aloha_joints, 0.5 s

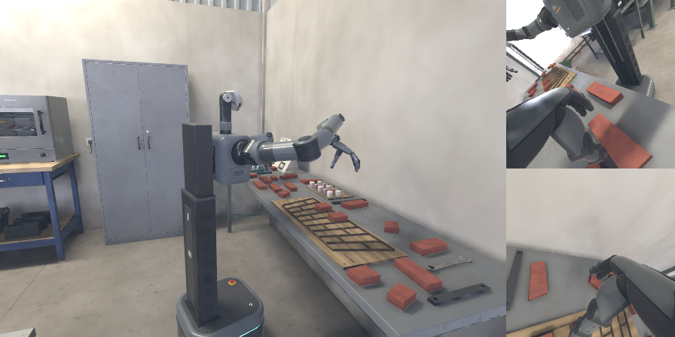R joints 46 94 -25 105 -114 99 -105, 520 -400 251, -1 0 -100, 57 -82 -1, 96, tips 17 -13 122, 29 106 123, 6 107 125, -18 107 121. L joints 48 64 -34 86 114 -104 -91, 531 296 103, 1 0 -100, 57 82 0, 69, tips 17 -4 124, 27 -89 125, 6 -90 124, -13 -40 67. Torso joints 635. Base. Camera -568 -1238 530, 53 82 -22, 84 -54 1
[0.836, 1.112, -0.598, 1.500, 1.982, -1.823, -1.592, 0.72, 0.017, -0.004, 0.124, 0.027, -0.089, 0.125, 0.006, -0.090, 0.124, -0.013, -0.040, 0.067, 0.796, 1.645, -0.434, 1.839, -1.988, 1.721, -1.834, 1.00, 0.017, -0.013, 0.122, 0.029, 0.106, 0.123, 0.006, 0.107, 0.125, -0.018, 0.107, 0.121, 0.635, 0.000, 0.000, 0.000]

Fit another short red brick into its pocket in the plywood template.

[0.714, 1.267, -0.509, 1.323, 2.015, -1.772, -1.637, 0.72, 0.017, -0.004, 0.123, 0.028, -0.090, 0.125, 0.006, -0.089, 0.124, -0.013, -0.040, 0.067, 0.796, 1.646, -0.434, 1.839, -1.987, 1.720, -1.835, 1.00, 0.017, -0.013, 0.122, 0.029, 0.106, 0.124, 0.006, 0.107, 0.125, -0.018, 0.107, 0.121, 0.635, 0.000, 0.000, 0.001]
